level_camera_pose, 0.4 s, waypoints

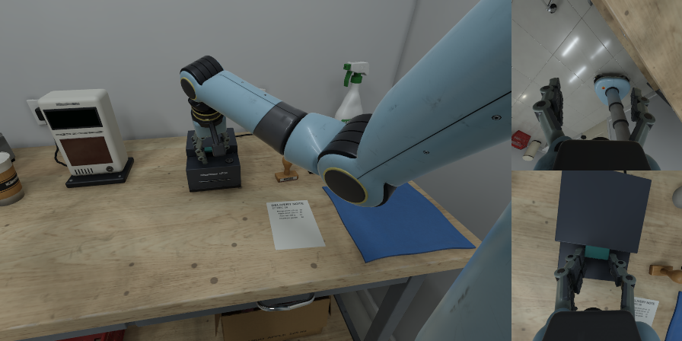R -110 335 585, -6 91 41, 93 -9 35, 40. L -582 201 31, 0 100 0, 58 0 81, 104. Camera 428, 0 55 83, 100 0 0
R472584396494591541593491535040 L355550258500600500558500581104

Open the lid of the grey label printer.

R472582398490573567594484532001
